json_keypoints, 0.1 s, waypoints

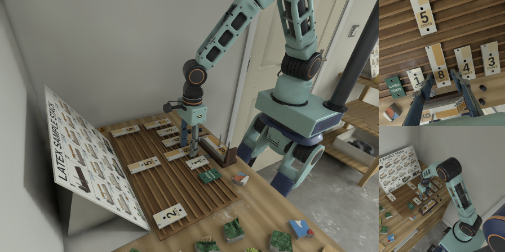R 479 -55 37, 1 0 -100, -1 -100 0, 55. Base. Camera 832 460 533, -47 -69 -55, -85 52 7
{"arm": {"points": [478.4, -55.4, 156.7, 479.6, -17.7, 36.8, 478.6, -92.6, 36.6]}, "base": [0.0, 0.0, 0.000]}

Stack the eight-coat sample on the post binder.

{"arm": {"points": [478.2, -55.2, 157.1, 479.4, -29.0, 37.2, 478.7, -80.9, 37.0]}, "base": [-0.4, 0.5, 0.000]}
